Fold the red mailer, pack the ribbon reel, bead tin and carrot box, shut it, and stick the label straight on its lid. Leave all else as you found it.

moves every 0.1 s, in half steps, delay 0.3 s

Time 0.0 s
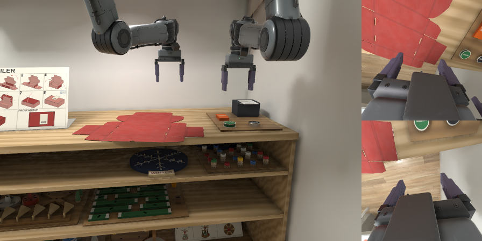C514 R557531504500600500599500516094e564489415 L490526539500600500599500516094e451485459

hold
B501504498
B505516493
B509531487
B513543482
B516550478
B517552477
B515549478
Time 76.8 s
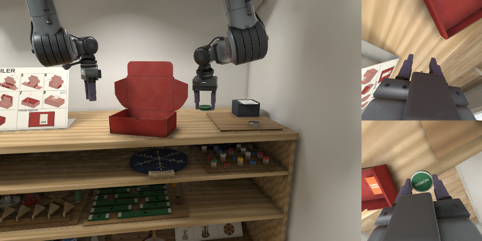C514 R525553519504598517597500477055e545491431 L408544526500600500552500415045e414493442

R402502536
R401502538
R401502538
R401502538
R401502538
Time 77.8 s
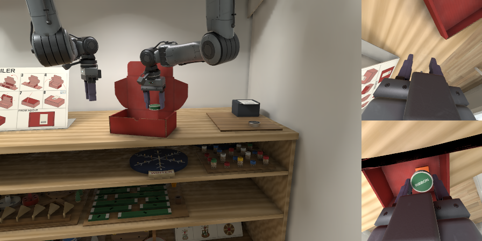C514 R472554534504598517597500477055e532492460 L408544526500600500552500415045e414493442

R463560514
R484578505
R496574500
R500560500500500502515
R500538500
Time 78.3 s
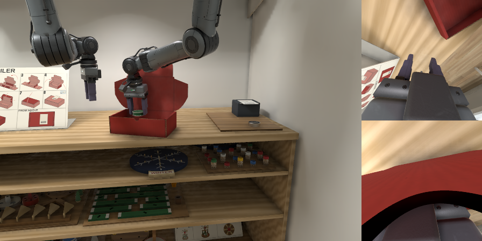C514 R454565541505598517597499477055e519487477 L408544526500600500552500415045e414493442

R500520500
R502508500
hold
hold
hold
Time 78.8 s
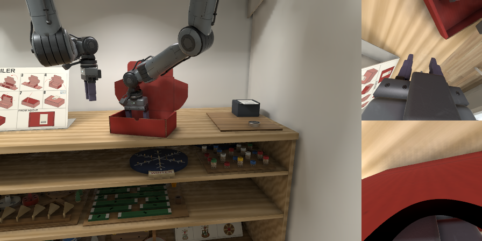C514 R454577541504599517597500477070e515485480 L408544526500600500552500415045e414493442

R500486500
R500468500
R500444498
R502426498500500500510
R514422493
R535432486
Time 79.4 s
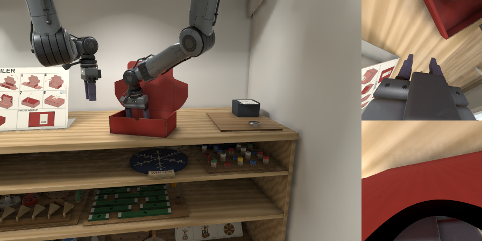C514 R454573541504599517597500477070e517486479 L408544526500600500552500415045e414493442

R560454478
R582476471
R594490464
R599498460
R601500460
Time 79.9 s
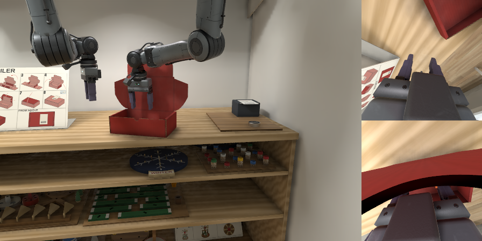C514 R461555538503598517597501477077e524490469 L408544526500600500552500415045e414493442

R603498460e552500433
R601498460e546496435
R601498462e538494430
R599500460e531492428
R598498464
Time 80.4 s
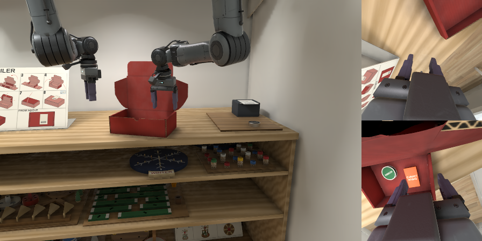C514 R488553528503599517597501477080e539493449 L408544526500600500552500415045e414493442

R600498476
R599500490
R600500510
R599500526
R598500538e502504534
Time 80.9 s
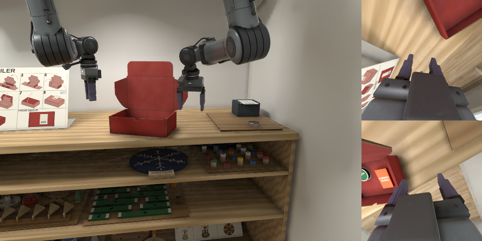C514 R516553518503599517597501477080e546490431 L408544526500600500552500415045e414493442

R598500542500500498500e517502547
R599498544e525500550
R598500542e533494552
R600500542
R600498542
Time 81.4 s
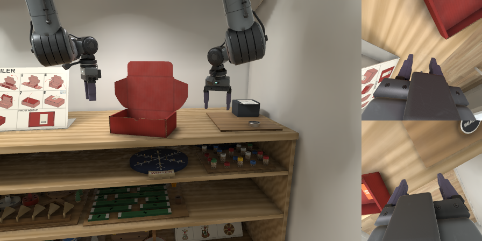C514 R543553525504598517597500477080e546491435 L408544526500600500552500415045e414493442

R598498542
R594504542
R582518537
R566534528
R541554517
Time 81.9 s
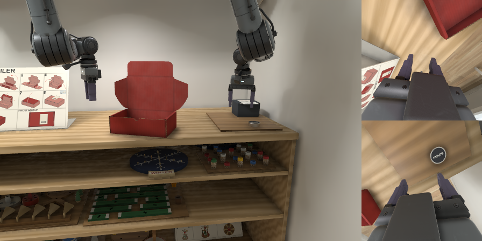C514 R571553537504599517597500477080e557487449 L408544526500600500552500415045e414493442

R519564509
R506556502
R500538500
R498520498
hold
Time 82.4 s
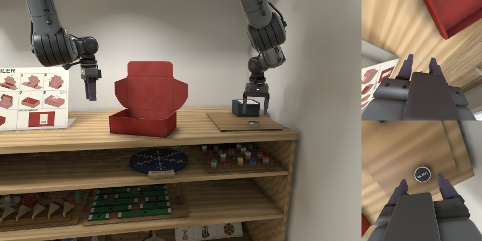C514 R586564544504599517597500477080e566482457 L408544526500600500552500415045e414493442

R498502498
hold
hold
hold
R500514500
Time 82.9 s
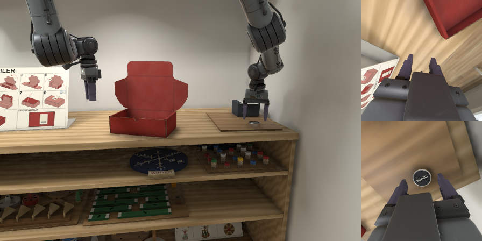C514 R586569544504598517597500477080e566482458 L408544526500600500552500415045e414493442

R500528502500500500470
R500530502
R500524500
R500512500
R500504500
hold
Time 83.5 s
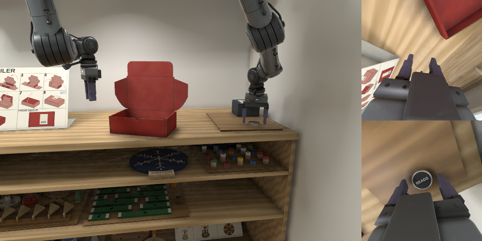C514 R586574544504599517597500477080e566482459 L408544526500600500552500415045e414493442

hold
R500486500
R500466500500500500497
R500436500500500500497
R496416500
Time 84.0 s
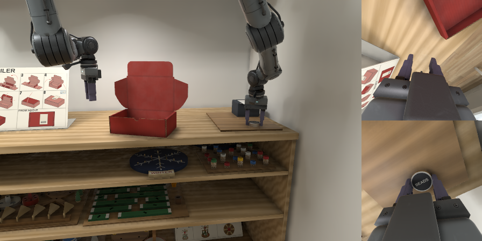C514 R586575544504598517597500477052e565482460 L408544526500600500552500415045e414493442

R482418493500500500497
R465432486500500502497
R440460472498500502497
R420484465498500500497
R404496458500500500497
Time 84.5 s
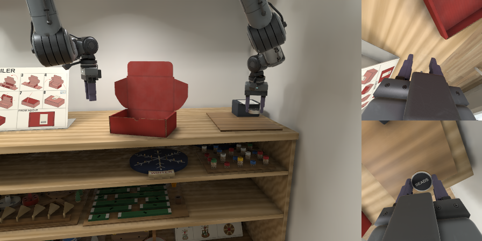C514 R585558543504598518597500477052e565483455 L408544526500600500552500415045e414493442

R401500456500500500497
R400502458498500500497
R402500458500500500497
R402500458500500502497
R403502456500500502497
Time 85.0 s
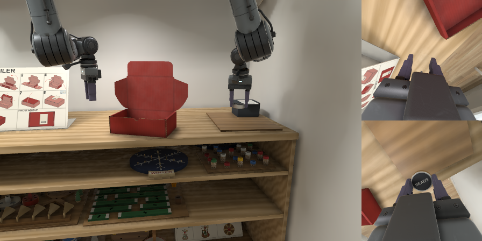C514 R563553534504598517597500477052e553489445 L408544526500600500552500415045e414493442

R402500460500500500497
R402500458500500500497
R402502466500500500497
R401502476500500500497
R398502494500498502497
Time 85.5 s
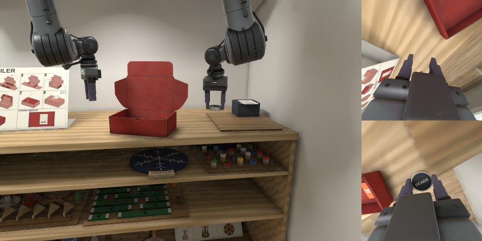C514 R536553522504598517597500477052e545491431 L408544526500600500552500415045e414493442

R395502505500498502497
R395502513500500500497
R395502515500500500497
R395502517500500502497
R393502515500500502497
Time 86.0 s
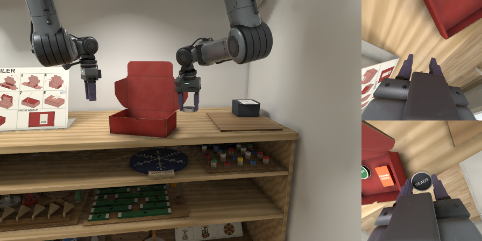C514 R508553517504598517597500477052e547490433 L408544526500600500552500415045e414493442

R393502515500500500497
R395502515500500500497
R395502515500500502497
R397506516500500502497
R411518514500498500497e446490563
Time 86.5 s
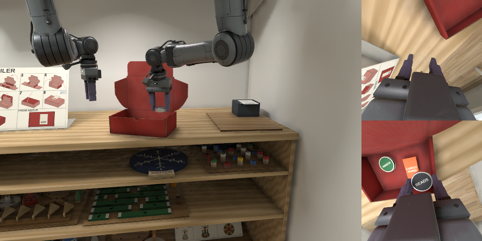C514 R479554521504599517597500477052e539493450 L408544526500600500552500415045e414493442

R431534510500498500497
R458560505500500500497
R480578501500500502497
R496576502500500502497
R500560500500500502516
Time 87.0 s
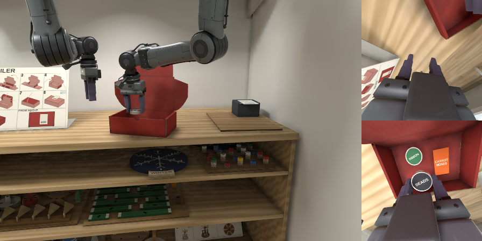C514 R453558525505598517597499477052e524491467 L408544526500600500552500415045e414493442

R500538498
R500520500
R500508500
R500500500
R502480500
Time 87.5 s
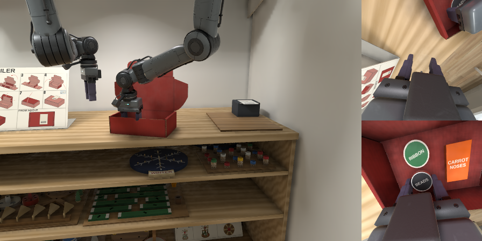C514 R451576525504599516597500477058e520489473 L408544526500600500552500415045e414493442

R502458500
R500432500
R502414498500498500497
R510418497500492500500
R520434493500486498500
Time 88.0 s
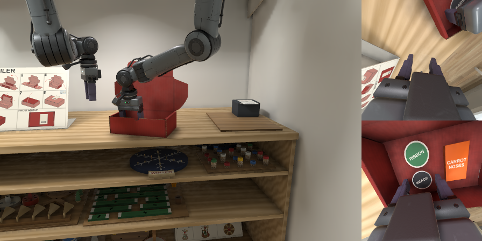C514 R451572526504599517597500477068e521489472 L408544526500600500552500415045e414493442

R533454490500476498500
R545470487500468498497
R549478485500466500500
R547478485500466500497
R547478485500466500500
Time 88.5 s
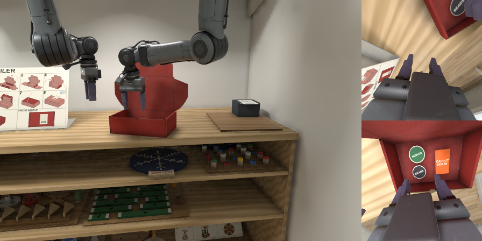C514 R455553524502598517599500488065e525492463 L408544526500600500552500415045e414493442

R545480485500468500497
R537484488500474498500
R525488492500482498497e487502477
R512494497500490500500e489500489
R504498498500498500497e494500496
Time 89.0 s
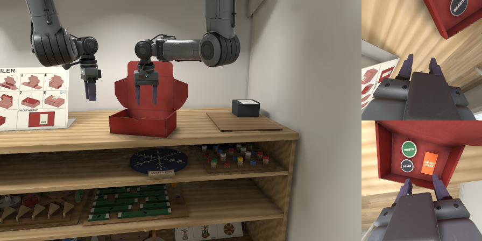C514 R468547520496598517598501520056e531494450 L408544526500600500552500415045e414493442

Re498498500
R500500500500500500497
hold
B499500499
B494505495
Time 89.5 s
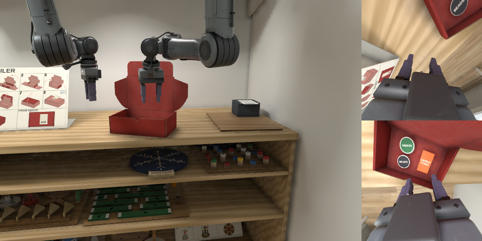C514 R472545519495598517596500529050e530494446 L408544526500600500552500415045e414493442

B484515488
L496500496500500502500 B474525480
R494502494498500500497 B466533473
B461539468
L498500500 B459541467
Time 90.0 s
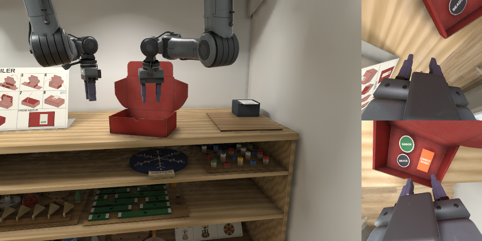C514 R471545516495598517596500527047e527494442 L407544524500600500551500414045e412493440

B460539468
B465533472
B473526478
B482517486
R502500504 B493507494
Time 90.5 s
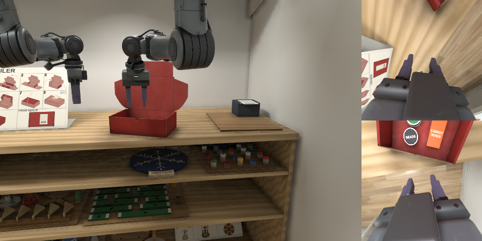C514 R460545493497599517599500516044e507494413 L398544508499600500540501409045e393493425

hold
hold
hold
hold
hold
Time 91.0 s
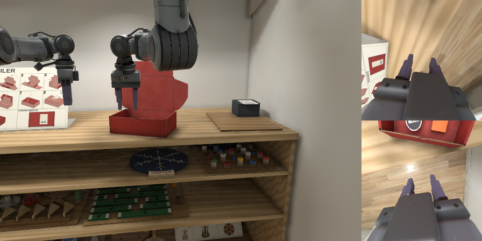C514 R456545484498599517599500511044e499494403 L394544502499600501536501407045e385493419

hold
hold
Re505500487
Re510500481
hold
Re510498485
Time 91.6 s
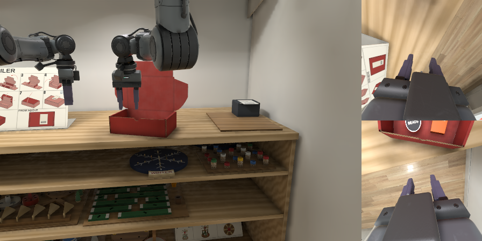C514 R456545484498599517599500511044e499494403 L394544503499600501536501407045e385493419

hold
Re511500489
hold
hold
Re509498495
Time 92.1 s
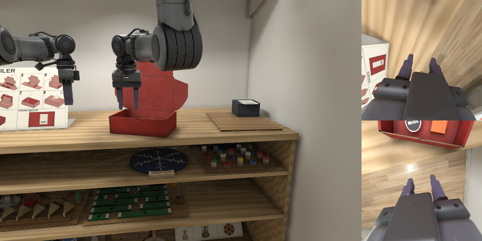C514 R456545484498599517599500511044e501494399 L394544502499600500536501407045e385493419

hold
hold
hold
R507496509500494500500 L510494513500506500500
R516492516500488498500 L520486530500512498500
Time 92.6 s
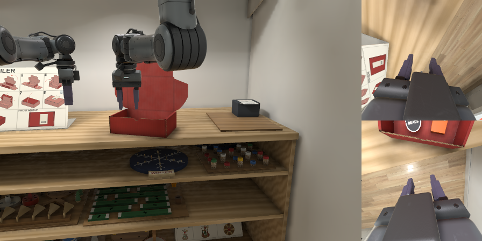C514 R456545484498599517599500511044e503494397 L394544502499600501536501407045e385493419

R529486527500480498500e483502506 L537474554502520498500
R541480537498470498500e473502511 L549464571502526496500
R545478543498466498500e464502516 L556458582502530496500e519482578
R550476548500464496500 L559458588502532496500e509480579
R550476546500462496500 L558460586502534496500e508474582
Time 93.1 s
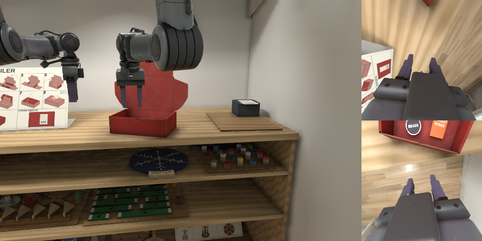C514 R460543488497599516598499520044e500494397 L398541509500600501528501404045e388492426

R550476546498464496500 L558458586502534496500e512466587
R550476548498464496500 L559458588502532496500
R550476548498462496500 L559460588502530496500
R550476546498464496500 L550470587502524496500
R550476546500464496500 L540482584502518498500
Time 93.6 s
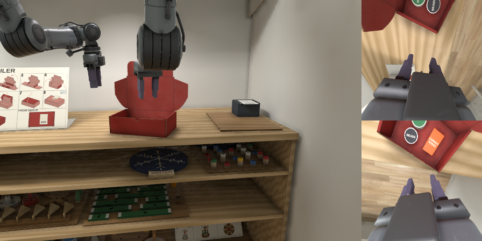C514 R473537500494599513585498552044e490494404 L414530532505600501497501400045e392485449

R550476546500464496500 L526494567
R550476546498464496500 L513500545502502500500
R550476545498462496500 L505504522
R550476546498464498500 L501502506
R550478546498466498500
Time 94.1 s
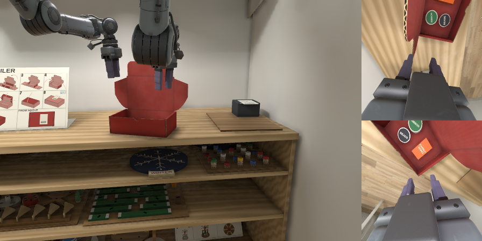C514 R486530514493599509562497578044e487492419 L427523555507600500477502403045e392469474

R548480551500466496500
R543486557500472496500
R536492562500482498500
R524498554500492500500
R513502539
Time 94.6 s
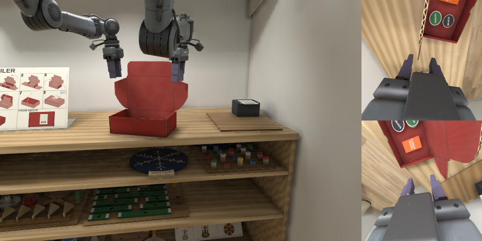C514 R500524527493600505532497595044e489486437 L427524557507600501477502403045e391467476

R504502520
hold
hold
hold
R498518502 L502516502
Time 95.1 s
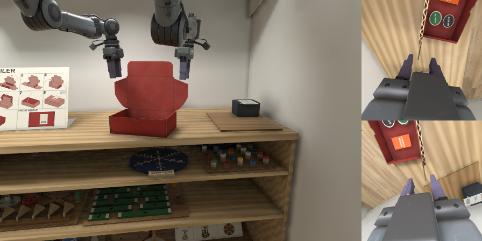C514 R506523539493600504523498597044e495479449 L427524557507600501477502403045e391467476

R498534504 L504532504
R498538504500498500500 L502538502
R498534504 L502534502
R498522502 L500520502
hold
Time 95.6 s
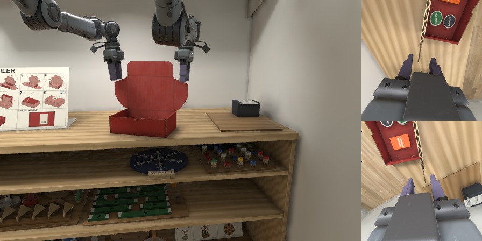C514 R506527539494600504523498597044e496479449 L428527558507600501477502403045e390466477

hold
R500500500500500498460 L500500500500500498460
R500500500500500498460 L500500500500500498460
R500500500500500500460 L500500500500500500460
L502500500
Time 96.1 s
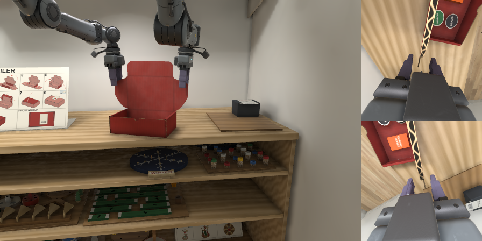C514 R505532540493600504522497597044e497479449 L428532558507600501477502403045e390465478

R500500500500500500468
L500500500500500500463
hold
hold
R500500500500502500500 L500500500500498500500
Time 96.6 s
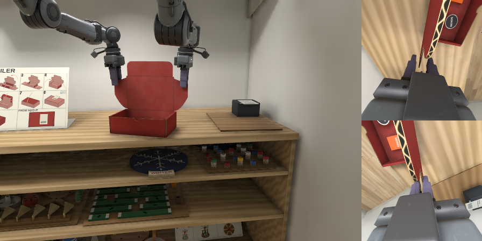C514 R505532540494600504522497597003e497479449 L428532558507600501477502403022e390465478

R500500496500510500500 L500500496500490500500
R497500492502520502500 L499500492502480500500
R494500487502528502500 L498500486502472498500
R494500485502534502500 L498502482502466498500
R492502485502536502500 L500502484502464498500
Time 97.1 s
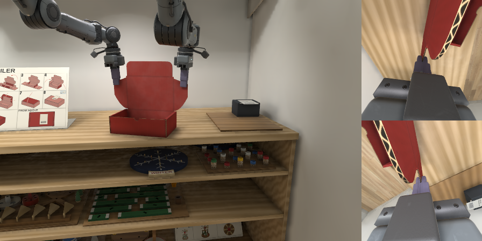C514 R505532540494600504525498597002e497480448 L428532558507600501480502402002e390466477

R492502487502536502500 L502502484500464498500
R490500487502536502500 L502500484500464498500
R490500487502536502500 L504500483500462498500
R488502487502538502500 L504502483502462498500
R489502489502536502500 L506502485502464498500
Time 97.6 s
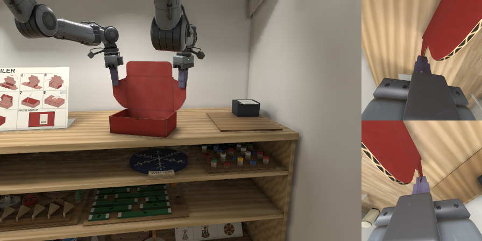C514 R504532536495600508554496584002e495484442 L428532554508600505511504401002e390474469

R489502489502536502500 L506502485500464498500
R487500489502536502500 L508500485500464498500
R487502491502536502500 L508502485502464498500
R485502492502536504500 L509502487502464498500
R485502492502536504500 L509502487500464496500
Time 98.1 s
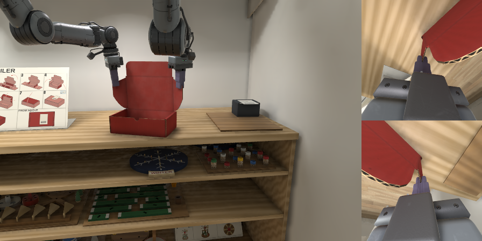C514 R501532532498599511579495561002e495486437 L429532549508599509545505411002e390479462

R485502494502536502500 L511502487500464496500
R485502496502536502500 L511500489502464498500
R485502496502536504500 L513500488502464498500
R485502496502536504500 L513502490500464496500
R483502496502536502500 L511502491500466496500
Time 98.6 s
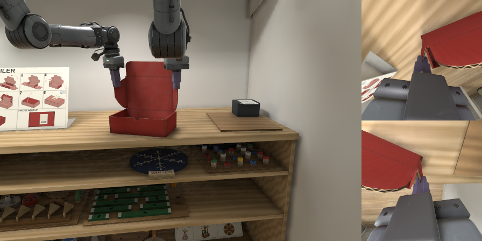C514 R497533530500599514595496529002e495488433 L431533546507599512573504432002e390482457

R484502498504536504500 L513502492500466496500
R484502500504534504500 L513502492502464496500
R484502500504534504500 L513500492502464496500
R486502500506532503500 L511502493504468496500
R489510489516522500500 L504510485513478494500
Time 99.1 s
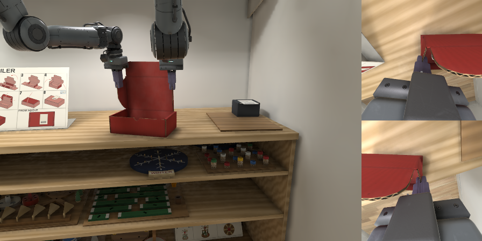C514 R493533529503599516600498495002e495489431 L435533543505599516592502460002e389484454

R489518479526510495500 L497516476523490493500
R490524469531504492500 L494524468529496493500
R494526468535500492500 L495524470533500492500
R495528470535498492500 L493526471535502492500
R495530472535498492500e498508418 L493528473535502492500
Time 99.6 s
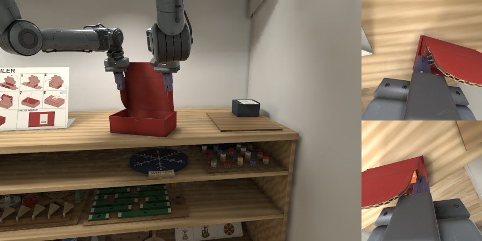C514 R490535527507596526596501472002e497491425 L436535539506596527599499484002e385487448

R495532476535498490500 L493530477536502494500
R497534478535498490500 L495532478534502494500e441500481
R498536480535498490500 L496534480536502494500
R496536480535498490500 L496534482536502494500
R496538482535498490500 L496534484534500494500
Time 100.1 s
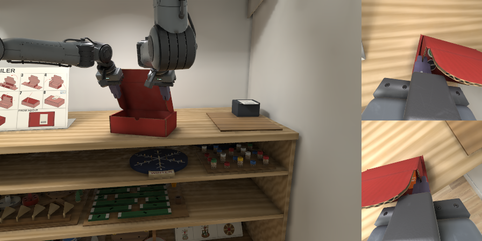C514 R488542520514581557596502473002e498494402 L435542532513581557598497482002e366492435

R498538486533498490500 L497536488534500494500
R499534490529498493500 L497532490530500495500
R499526492522498495500 L497522494522500495500
R500514496512500497500 L500512498512500497500
hold
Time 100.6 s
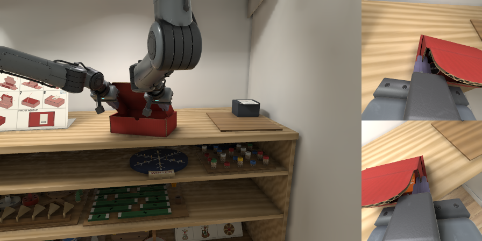C514 R487552515519556580597502475002e500493390 L433552527518556581598498479002e360492430

hold
L500498500
L500498500500500500500
hold
R498502500500500500520
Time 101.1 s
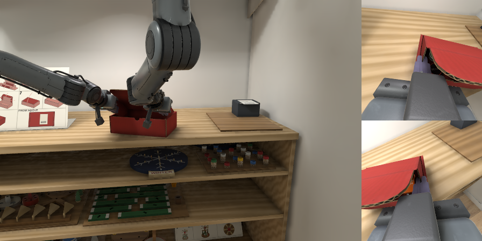C514 R487555514520547586597502476002e499493389 L433555526520547586598498479002e361493429

hold
hold
hold
hold
hold
R501494492
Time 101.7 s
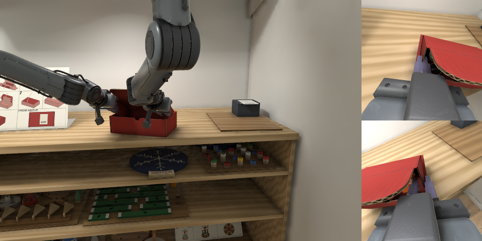C514 R487555514520547586597502476022e499493389 L433555526520547586598498479002e361493429

R503486475500498498500
R516480468495494495478
R537476473491486489500
R555476487488478483500
R566478496486474482500
